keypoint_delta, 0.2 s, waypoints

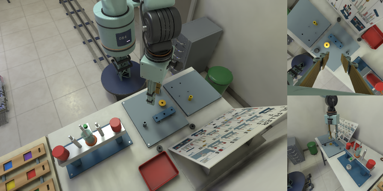R 47 610 410, -1 100 -1, -39 -1 -92, 56. Base. Camera 764, 0 83 56, 100 0 0

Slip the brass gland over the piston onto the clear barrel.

R551579540509499504496501500 B500500500
